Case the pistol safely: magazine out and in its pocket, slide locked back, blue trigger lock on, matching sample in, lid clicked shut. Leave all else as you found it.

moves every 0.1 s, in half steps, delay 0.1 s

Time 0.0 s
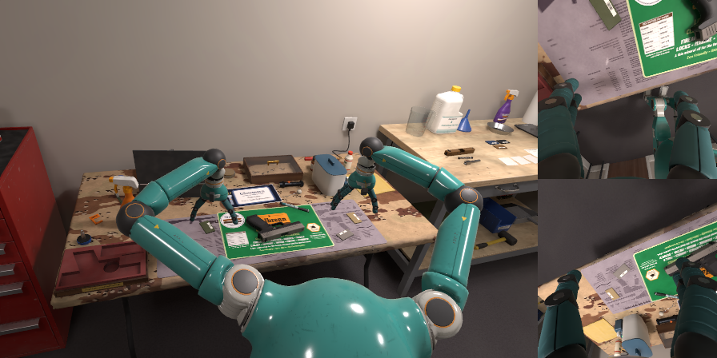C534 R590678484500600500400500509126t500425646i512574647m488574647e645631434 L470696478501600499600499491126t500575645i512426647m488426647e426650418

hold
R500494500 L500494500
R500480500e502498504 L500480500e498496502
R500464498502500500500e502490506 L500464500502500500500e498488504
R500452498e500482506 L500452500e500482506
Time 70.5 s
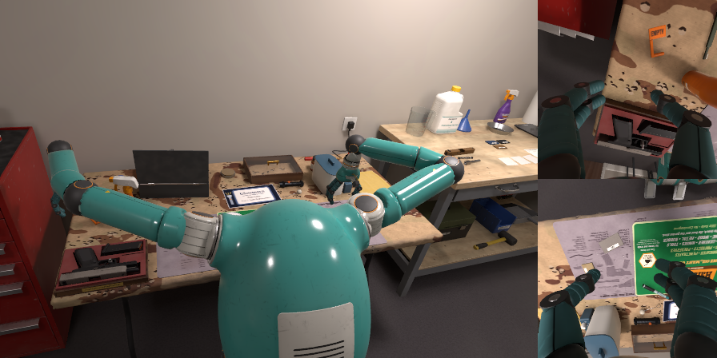C534 R587690512500600500402500479076t500453646i512546647m488546647e649628470 L343706496500600500586500551064t500541646i512460646m488460647e386647436

B510530465
B511532462
B511534459
B511535458
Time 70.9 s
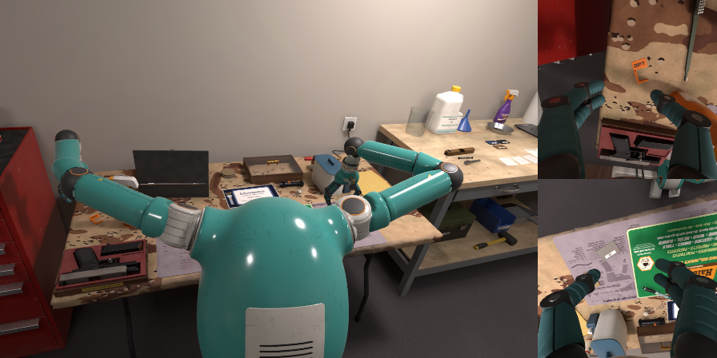C534 R585690507500600500401500489076t500453646i512546647m488546647e644628461 L341707514500600500590500543064t500541646i512460646m488460647e378647449

B512536457
B512536457
B512536457
B511535458
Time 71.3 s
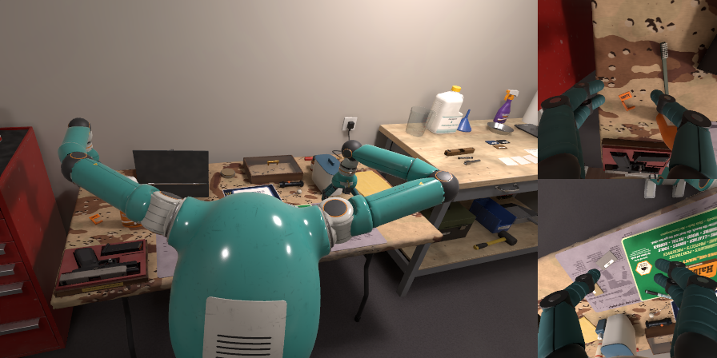C534 R582690501500600500400500502076t500453646i512546647m488546647e633628447 L340707540500600500595500531064t500541646i512460646m488460647e369647471

B511534459
B510532462
B509530465
B508527469
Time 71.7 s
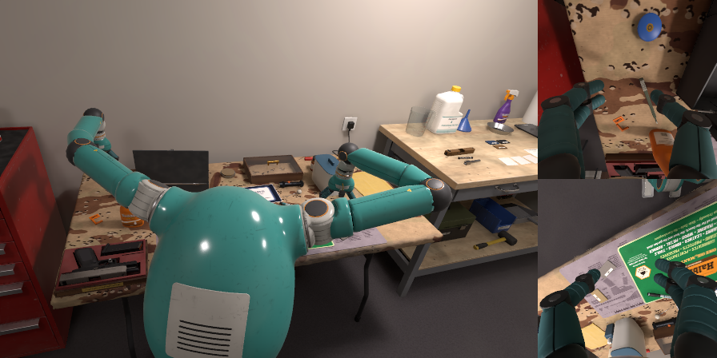C534 R577690495500600500401500515076t500453646i512546647m488546647e620628433 L343707567500600500599500517064t500541646i512460646m488460647e362647496

B507522473
B506518478
B505515483
B503510488
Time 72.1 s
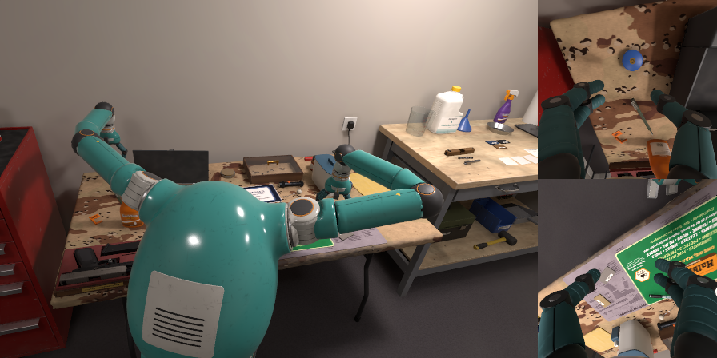C534 R574690492500600500403500523076t500453646i512546647m488546647e613628428 L347707582500600500600500509064t500541646i512460646m488460647e360647509

B502506493
hold
hold
hold
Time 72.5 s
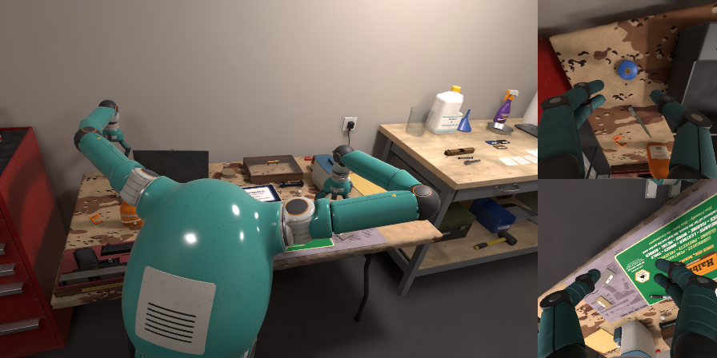C534 R573690491500600500403500525076t500453646i512546647m488546647e611628427 L347707585500600500600500508064t500541646i512460646m488460647e359647511

hold
hold
L500536504
L501570507
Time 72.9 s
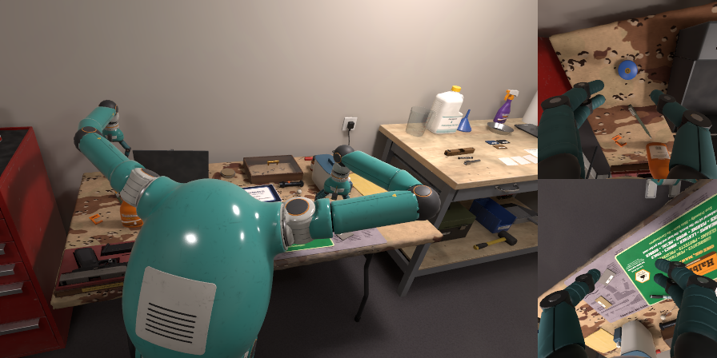C534 R573690491500600500403500525076t500453646i512546647m488546647e611628427 L347709585500600500600500508064t500541646i512460646m488460647e360648511

L503586508
L501580507
L500572504
L499560502
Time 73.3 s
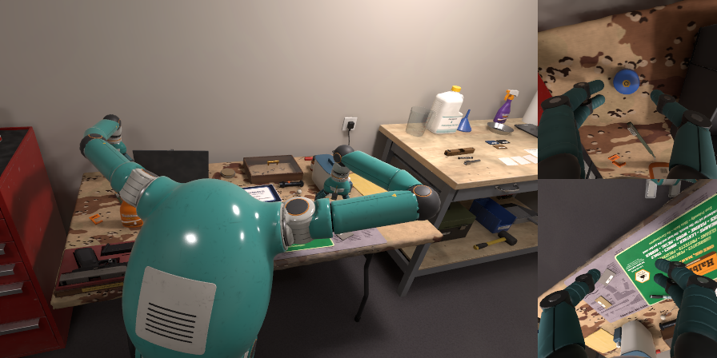C534 R573690491500600500403500525076t500453646i512546647m488546647e611628427 L348727586500600500600500508064t500541646i512460646m488460647e362656514

L499546502
L500530500
L500516500
hold
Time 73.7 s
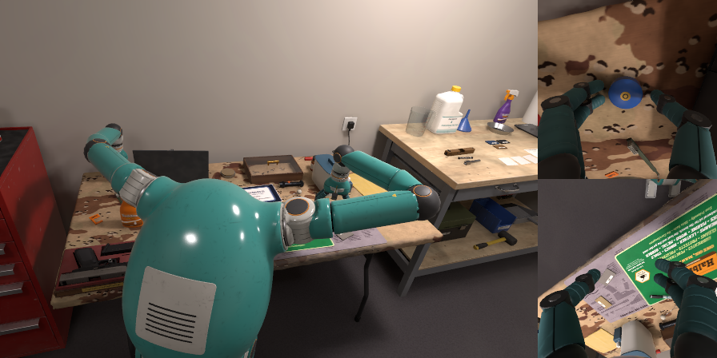C534 R573690491500600500403500525076t500453646i512546647m488546647e611628427 L348734587500600500600500508064t500541646i512460646m488460647e363660515

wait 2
Lt500492500i500508500m500508500
Lt500488500i500512500m500512500
Lt500488500i500512500m500512500
Lt500489500i500511500m500511500
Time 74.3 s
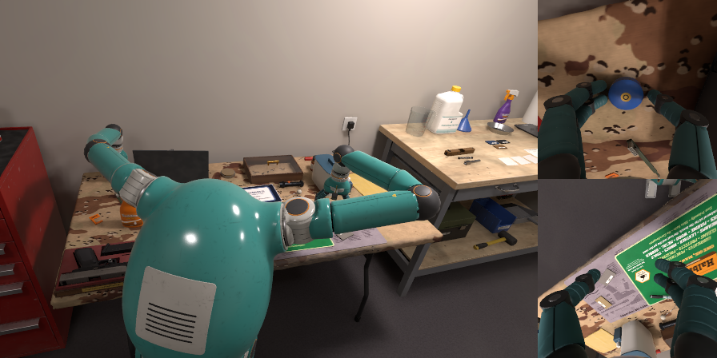C534 R573690491500600500403500525076t500453646i512546647m488546647e611628427 L347734587500600500600500508048t500533646i512468646m488468647e363660515

Lt500494498i500504499m500505499
Lt500484494i500510497m500512496
Lt500474489i500518494m500519493
Lt500474490i500519494m500520493
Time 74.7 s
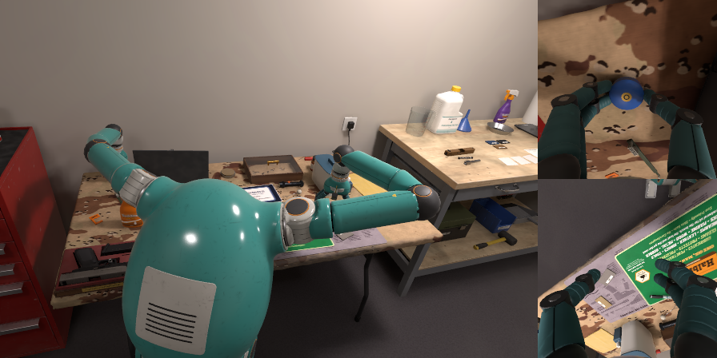C534 R573690491500600500403500525076t500453646i512546647m488546647e611628427 L347735587500600500600500508040t500528645i512472646m488471646e363660515

L500492500t500474490i500522493m500523493
L500482500
L499466497
L497450492i500521494
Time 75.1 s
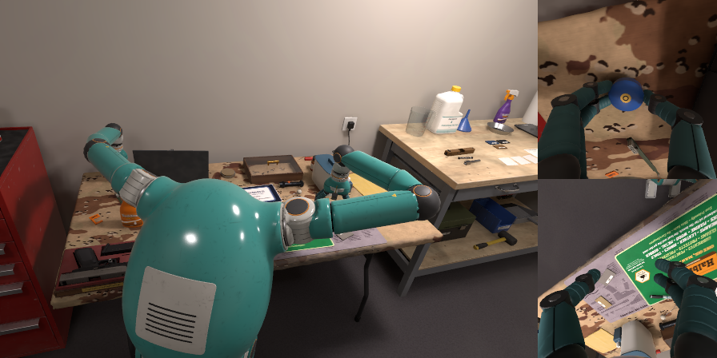C534 R573690491500600500403500525076t500453646i512546647m488546647e611628427 L347733587500600500600500508038t500527644i512472646m488472646e363659515

L490442472
L479446444
L469452421
L465456410
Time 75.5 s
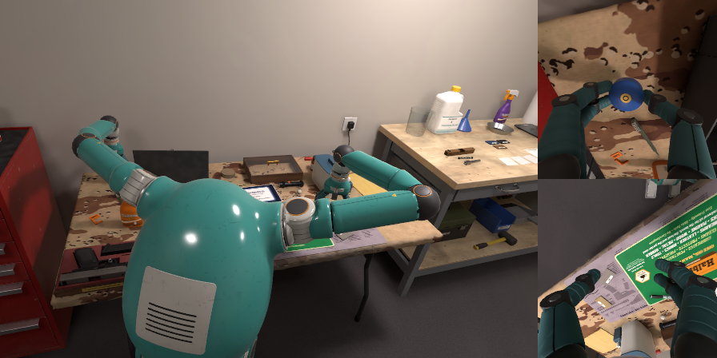C534 R573690491500600500403500525076t500453646i512546647m488546647e611628427 L344720578499600500600501508037t500527644i512473646m488472646e353646502

L466462408
L466468406499498497500
L464476405499496497500
L461484401498496499500
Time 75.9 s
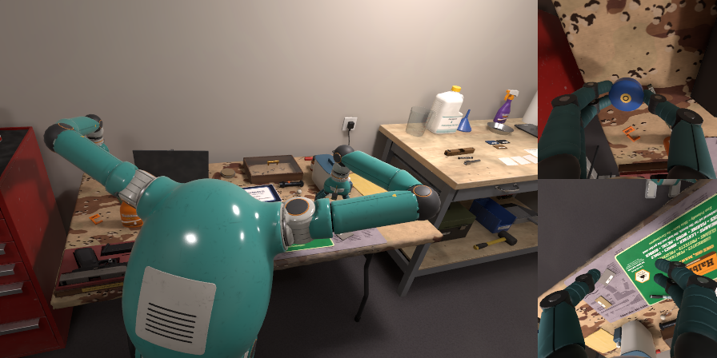C534 R573690491500600500403500525076t500453646i512546647m488546647e611628427 L336713558500600500600500509037t500527644i512473646m488472646e348629485

L463492402498496499500e505438437
L461494401498494499500e507446438
L462496399501494498500
L462496399500494500500
